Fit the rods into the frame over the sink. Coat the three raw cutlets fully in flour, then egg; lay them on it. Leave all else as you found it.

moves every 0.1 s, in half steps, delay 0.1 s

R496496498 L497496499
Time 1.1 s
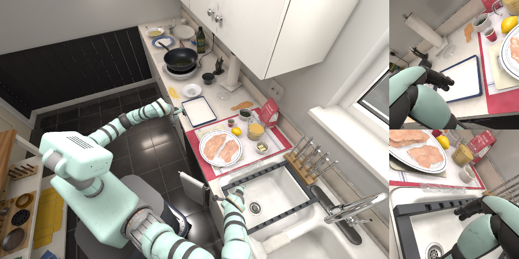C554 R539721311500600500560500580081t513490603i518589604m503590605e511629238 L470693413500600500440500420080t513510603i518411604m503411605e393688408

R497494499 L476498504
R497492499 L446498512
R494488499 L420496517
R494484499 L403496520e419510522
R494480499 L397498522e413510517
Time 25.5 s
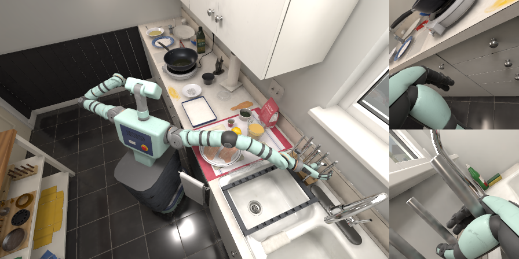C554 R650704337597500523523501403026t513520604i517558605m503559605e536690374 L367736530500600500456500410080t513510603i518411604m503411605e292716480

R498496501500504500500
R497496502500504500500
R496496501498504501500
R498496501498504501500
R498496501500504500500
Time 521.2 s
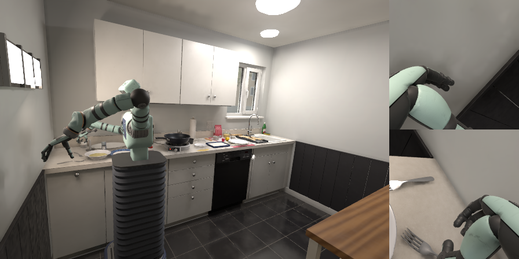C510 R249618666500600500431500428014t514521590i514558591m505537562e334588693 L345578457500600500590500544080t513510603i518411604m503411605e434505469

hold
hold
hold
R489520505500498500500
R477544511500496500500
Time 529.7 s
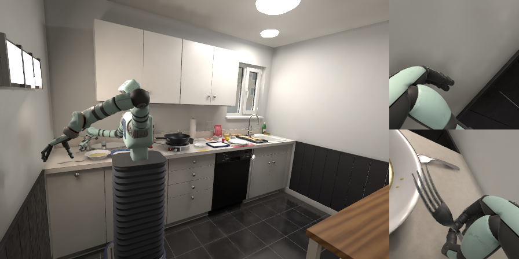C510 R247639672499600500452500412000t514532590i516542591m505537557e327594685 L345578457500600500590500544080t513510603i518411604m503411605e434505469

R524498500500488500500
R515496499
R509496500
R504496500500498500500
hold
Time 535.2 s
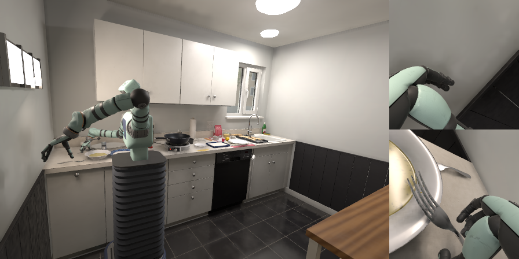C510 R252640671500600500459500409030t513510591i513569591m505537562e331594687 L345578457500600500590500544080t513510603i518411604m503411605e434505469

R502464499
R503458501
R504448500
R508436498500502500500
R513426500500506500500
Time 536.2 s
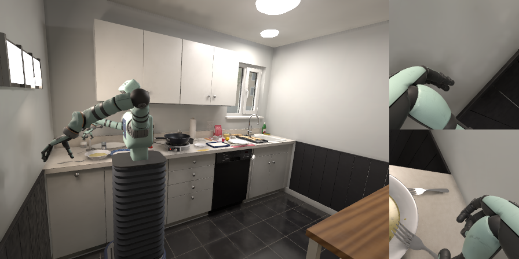C510 R260610671499600500448500415030t513510591i513569591m505537562e340580700 L345578457500600500590500544080t513510603i518411604m503411605e434505469

R504490500e506496504
hold
hold
R503496501
hold
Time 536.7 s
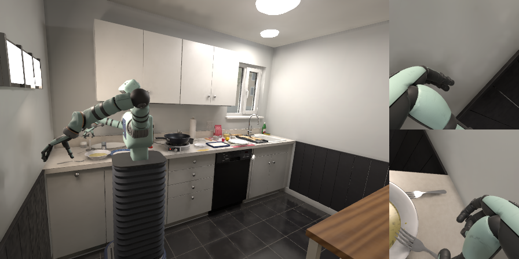C510 R261607671500600500445500417030t513510591i513569591m505537562e342579701 L345578457500600500590500544080t513510603i518411604m503411605e434505469

hold
hold
hold
hold
hold
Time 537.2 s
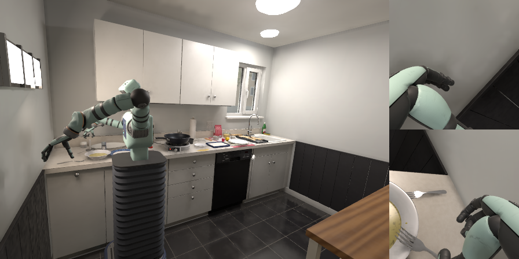C510 R262607671500600500445500417030t513510591i513569591m505537562e342579701 L345578457500600500590500544080t513510603i518411604m503411605e434505469

hold
hold
hold
hold
hold
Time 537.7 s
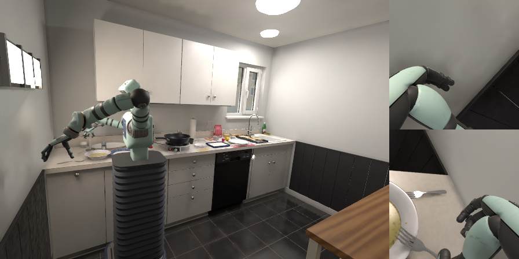C510 R262607671500600500445500417030t513510591i513569591m505537562e342579701 L345578457500600500590500544080t513510603i518411604m503411605e434505469

hold
hold
hold
hold
hold
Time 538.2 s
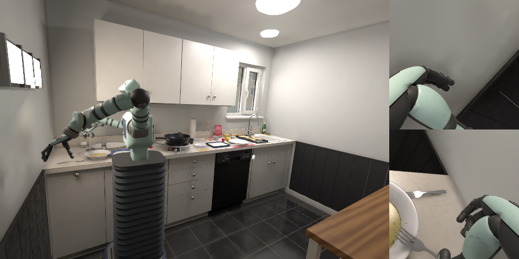C510 R262607671500600500445500417030t513510591i513569591m505537562e342579701 L345578457500600500590500544080t513510603i518411604m503411605e434505469

done
